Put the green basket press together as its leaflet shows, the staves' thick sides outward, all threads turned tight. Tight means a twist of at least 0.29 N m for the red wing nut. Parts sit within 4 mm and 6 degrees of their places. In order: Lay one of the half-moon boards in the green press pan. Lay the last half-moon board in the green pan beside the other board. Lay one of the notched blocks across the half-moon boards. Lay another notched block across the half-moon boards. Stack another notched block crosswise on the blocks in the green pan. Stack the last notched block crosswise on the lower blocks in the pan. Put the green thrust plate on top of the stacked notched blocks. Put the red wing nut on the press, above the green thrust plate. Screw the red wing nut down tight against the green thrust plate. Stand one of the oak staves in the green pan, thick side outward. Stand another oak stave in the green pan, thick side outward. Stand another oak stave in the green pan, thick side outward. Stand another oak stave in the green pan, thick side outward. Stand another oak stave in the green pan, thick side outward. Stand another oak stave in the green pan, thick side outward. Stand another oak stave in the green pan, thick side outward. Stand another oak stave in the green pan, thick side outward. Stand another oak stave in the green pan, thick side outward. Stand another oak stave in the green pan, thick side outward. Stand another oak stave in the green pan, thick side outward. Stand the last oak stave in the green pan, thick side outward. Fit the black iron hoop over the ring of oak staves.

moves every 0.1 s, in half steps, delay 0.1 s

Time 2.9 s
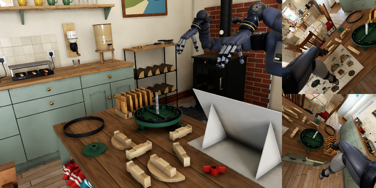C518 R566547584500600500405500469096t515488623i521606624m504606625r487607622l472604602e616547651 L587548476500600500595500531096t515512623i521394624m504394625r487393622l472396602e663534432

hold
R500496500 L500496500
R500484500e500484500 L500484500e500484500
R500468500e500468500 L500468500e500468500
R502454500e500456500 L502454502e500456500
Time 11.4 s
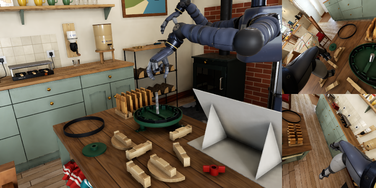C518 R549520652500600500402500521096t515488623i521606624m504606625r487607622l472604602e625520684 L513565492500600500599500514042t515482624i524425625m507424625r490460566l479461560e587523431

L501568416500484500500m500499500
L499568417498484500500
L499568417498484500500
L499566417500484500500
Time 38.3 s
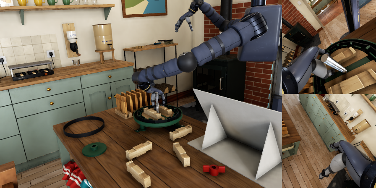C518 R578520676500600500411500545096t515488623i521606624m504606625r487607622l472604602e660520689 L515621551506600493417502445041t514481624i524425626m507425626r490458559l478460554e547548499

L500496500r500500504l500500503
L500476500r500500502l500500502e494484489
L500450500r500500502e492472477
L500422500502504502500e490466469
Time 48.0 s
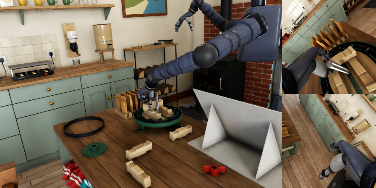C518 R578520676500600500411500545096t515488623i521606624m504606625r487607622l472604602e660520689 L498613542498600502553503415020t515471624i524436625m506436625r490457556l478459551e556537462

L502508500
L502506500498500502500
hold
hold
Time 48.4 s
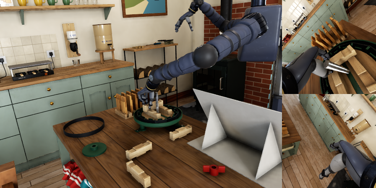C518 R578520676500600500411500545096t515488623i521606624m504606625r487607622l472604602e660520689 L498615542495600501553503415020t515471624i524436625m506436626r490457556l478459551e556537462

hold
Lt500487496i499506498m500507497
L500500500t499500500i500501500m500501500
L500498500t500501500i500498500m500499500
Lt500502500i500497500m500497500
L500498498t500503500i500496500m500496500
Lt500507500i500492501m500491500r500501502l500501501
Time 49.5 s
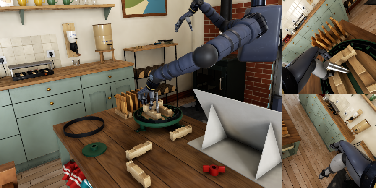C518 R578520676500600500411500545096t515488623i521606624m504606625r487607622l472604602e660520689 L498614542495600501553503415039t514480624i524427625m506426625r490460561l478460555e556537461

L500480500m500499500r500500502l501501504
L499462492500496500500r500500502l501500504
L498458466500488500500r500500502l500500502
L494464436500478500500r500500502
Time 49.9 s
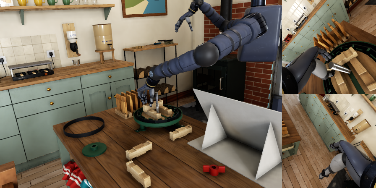C518 R578520676500600500411500545096t515488623i521606624m504606625r487607622l472604602e660520689 L498608539495600501556503417042t515482624i524425625m506425625r490460563l479461559e558534458

L492472412500468498500r500500502
L492476398500464498500r500500502
L491482392500462498500
L489488392500460498500
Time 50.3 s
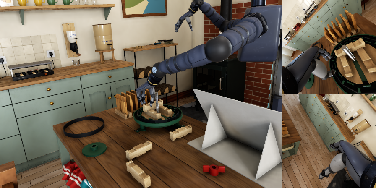C518 R578520676500600500411500545096t515488623i521606624m504606625r487607622l472604602e660520689 L497603518496600499575503434042t515482624i524425625m506425625r490460566l478461559e567528447

L489500392500460498500
L489508392500462500500
L489514392500462500500
L491518392500462498500
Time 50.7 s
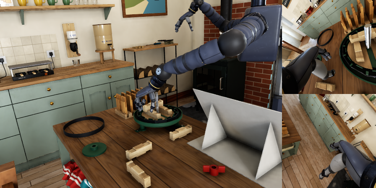C518 R578520676500600500411500545096t515488623i521606624m504606625r487607622l472604602e660520689 L494604495497600499591502459042t515482624i524425625m506425625r490460566l478461559e575523440

L491520392502462498500
L489522392500460500500
L489522392500460500500
L491522392500462498500
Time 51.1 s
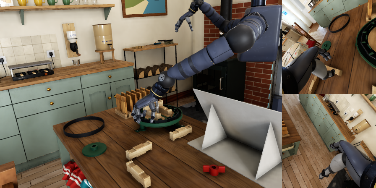C518 R578520676500600500411500545096t515488623i521606624m504606625r487607622l472604602e660520689 L493608472498600499599502487042t515482624i524425625m506425625r490460566l478461559e579520437

L490522390500462498500
L488524390500460500500
L489524392500460500500
L491524392500462500500
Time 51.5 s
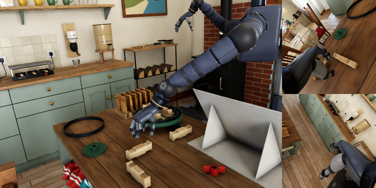C518 R578520676500600500411500545096t515488623i521606624m504606625r487607622l472604602e660520689 L491614448500600499599500516042t515482624i524425625m506425625r490460566l478461559e580520436

L489522392500462500500
L489522392500462500500
L489522396500462500500e479520516
L490524402500464500500
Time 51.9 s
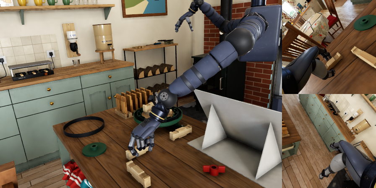C518 R578520676500600500411500545096t515488623i521606624m504606625r487607622l472604602e660520689 L489619425500600500590500543042t515482624i524425625m506425625r490460566l478461559e577524438

L489524431500476500500
L497528460498486500500
L499518484498494500500
L501508494
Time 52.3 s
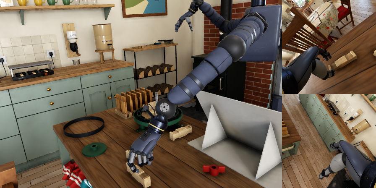C518 R578520676500600500411500545096t515488623i521606624m504606625r487607622l472604602e660520689 L488624415500600500584500554042t515482624i524425625m506425625r490460566l478461559e573529442

L500502500
hold
hold
L498522500
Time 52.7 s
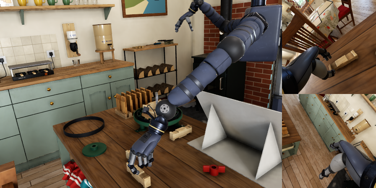C518 R578520676500600500411500545096t515488623i521606624m504606625r487607622l472604602e660520689 L488624415500600500584500554042t515482624i524425625m506425625r490460566l478461559e573530442

L498542500
L500548502
L500540500
L500524500
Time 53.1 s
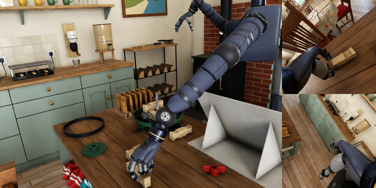C518 R578520676500600500411500545096t515488623i521606624m504606625r487607622l472604602e660520689 L488633415500600500584500554042t515482624i524425625m506425625r490460566l478461559e570537446

L500508500
hold
hold
L500502500t500496500i500503500m500504500
L500504500t500489500i500511500m500512500
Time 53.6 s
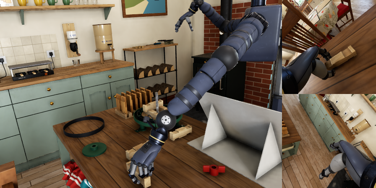C518 R578520676500600500411500545096t515488623i521606624m504606625r487607622l472604602e660520689 L488634415500600500584500554042t515482624i524425625m506425625r490460566l478461559e570538447

Lt500489500i500511500m500512500
Lt500490500i500511500m500511500
Li500505500m500501500
Lt500496498i500501499m500502498
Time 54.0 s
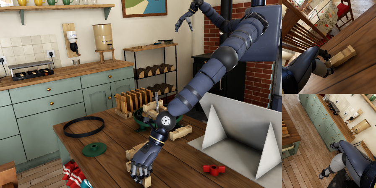C518 R578520676500600500411500545096t515488623i521606624m504606625r487607622l472604602e660520689 L488634415500600500584500554023t515473625i524435626m507436626r490460566l478461559e570539447

L500496500t501485495i499505497m499507496r500500498l501499498
L498478500t502476492i498511496m499512495r500500497
L499458506500502500500t502475491i498512496m499513495l501500497
L496444531500514500500i498513496r500500497l501500497
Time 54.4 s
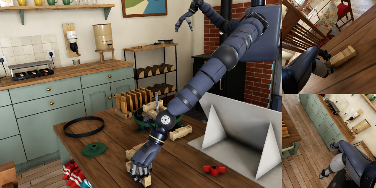C518 R578520676500600500411500545096t515488623i521606624m504606625r487607622l472604602e660520689 L487632415500600500584500554020t516471624i524435625m506436625r490460564l479460558e571535445

L492438556500526500500r500500497
L489436573502534502500m500513495l500500498
L488436581502538502500r500500497l500500498
L487438586502538500500
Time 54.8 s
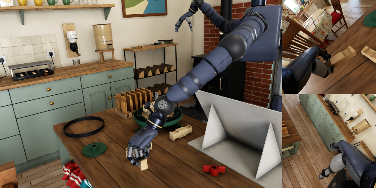C518 R578520676500600500411500545096t515488623i521606624m504606625r487607622l472604602e660520689 L485619427500600500593500536020t516471624i524436625m506436625r490460561l479461555e575525439

L489442585502538500500r500499497l500499498
L498454590502538500500
L505468595502540500500
L512478597502540500500r500499498l500499499
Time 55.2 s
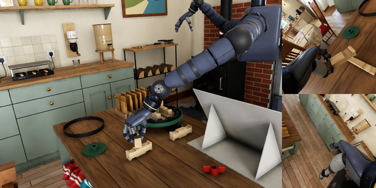C518 R578520676500600500411500545096t515488623i521606624m504606625r487607622l472604602e660520689 L484608446500600500600500509020t516471624i524436625m507436625r490459558l479460552e578521437

L516486599502538500500
L518492600502538500500
L521494602504538499500r499498499l500499499
L525496603504538499500
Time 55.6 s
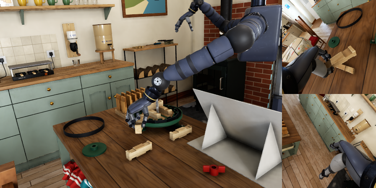C518 R578520676500600500411500545096t515488623i521606624m504606625r487607622l472604602e660520689 L487605467500600501598500480020t516471624i524436625m507436625r490458556l478459551e577521438

L527496603502538500500
L530498600502538500500
L532498598502538498500
L538498597502538498500e480504514
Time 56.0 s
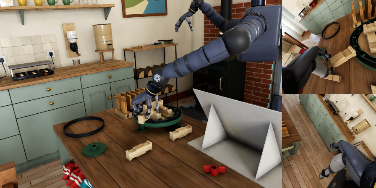C518 R578520676500600500411500545096t515488623i521606624m504606625r487607622l472604602e660520689 L492605489501600502588500453020t516471624i524436625m507436625r490457556l478458551e575523440

L544498596502538500500
L547498593502538500500
L551500590502538498500
L547500589502536500500
